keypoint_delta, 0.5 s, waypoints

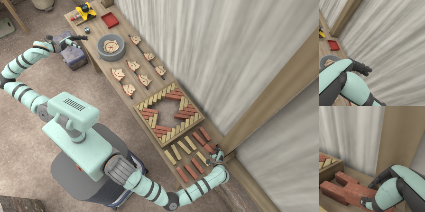R 306 1434 333, -40 78 48, 76 0 64, 10, tips 13 24 104, 13 57 105, 6 37 57. L -394 1020 801, 99 10 -10, -6 -38 -92, 81, tips 13 10 103, 18 -89 104, 3 -89 105. Base. Camera 2343, 0 92 40, 100 0 0

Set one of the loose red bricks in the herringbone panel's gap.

R432479588484499477460499470t501507498i501493498m500500497 L500501501 B500500500
